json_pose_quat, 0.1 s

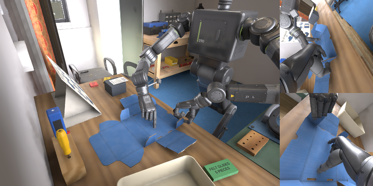R 486 21 12, 1 -1 -100, 23 97 -1, 72, tips 15 -12 123, 15 106 123, 6 44 74, -10 40 66, -21 39 60. L 396 151 42, 33 6 -94, -19 98 0, 10, tips 17 -29 107, 18 -65 107, 6 -43 74, -10 -40 66, -22 -39 60. Base. Camera 897 515 553, -49 -70 -51, -82 58 0
{"right": {"position": [0.486, 0.021, 0.012], "rotation": [0.004, 0.114, 0.994, -0.003], "gripper": 0.072, "thumb": [0.015, -0.012, 0.123], "index": [0.015, 0.106, 0.123], "middle": [0.006, 0.044, 0.074], "ring": [-0.010, 0.040, 0.066], "little": [-0.021, 0.039, 0.060]}, "left": {"position": [0.396, 0.151, 0.042], "rotation": [0.169, -0.095, 0.981, 0.016], "gripper": 0.010, "thumb": [0.017, -0.029, 0.107], "index": [0.018, -0.065, 0.107], "middle": [0.006, -0.043, 0.074], "ring": [-0.010, -0.040, 0.066], "little": [-0.022, -0.039, 0.060]}, "base": [0.000, 0.000, 0.000]}

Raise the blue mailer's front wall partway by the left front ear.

{"right": {"position": [0.483, 0.018, -0.004], "rotation": [-0.002, 0.115, 0.993, -0.025], "gripper": 0.070, "thumb": [0.015, -0.010, 0.124], "index": [0.016, 0.109, 0.123], "middle": [0.006, 0.043, 0.074], "ring": [-0.010, 0.040, 0.067]}, "left": {"position": [0.396, 0.152, 0.042], "gripper": 0.006, "thumb": [0.017, -0.032, 0.107], "index": [0.018, -0.061, 0.108], "middle": [0.006, -0.043, 0.073], "little": [-0.021, -0.039, 0.060]}}
